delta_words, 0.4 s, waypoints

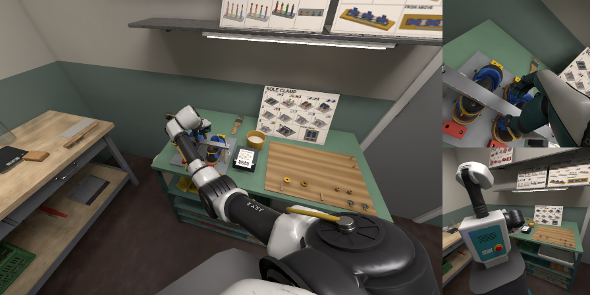R -107 541 617, -1 100 4, 28 -3 96, 39, tips 15 20 125, 23 74 126, 6 74 126, -10 41 66, -21 39 59. Base. Head -30 45. Camera 710, 0 71 71, 100 0 0

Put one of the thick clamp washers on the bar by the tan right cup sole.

R right 131 down 6 away 46 tipnear 4 cw 7 tipleft 1 open 1t500500500i500500500m500501500r500500500l500500499 B500500500 E501500
